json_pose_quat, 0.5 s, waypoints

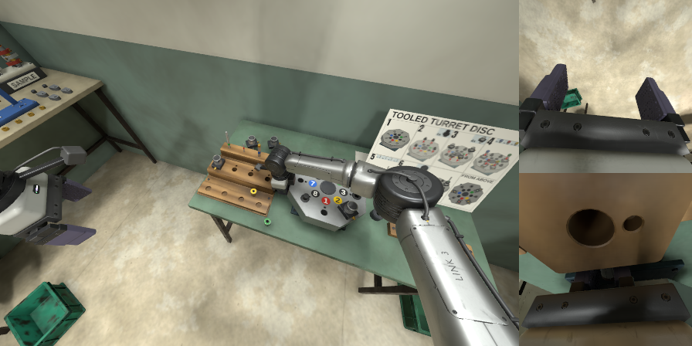R 574 -98 14, -7 -20 -98, 94 -34 0, 21. L 361 358 296, 11 -17 -98, -84 -54 0, 94. Base. Head 0 55. Camera 232 0 625, 57 0 -82, 0 -100 0
{"right": {"position": [0.574, -0.098, 0.014], "rotation": [0.062, 0.812, 0.573, -0.089], "gripper": 0.021}, "left": {"position": [0.361, 0.358, 0.296], "rotation": [0.051, 0.873, -0.477, 0.091], "gripper": 0.094}, "base": [0.000, 0.000, 0.000], "head": [-0.002, 0.968]}

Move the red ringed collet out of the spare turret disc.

{"right": {"position": [0.509, -0.063, 0.033], "gripper": 0.000}, "head": [-0.004, 0.969]}
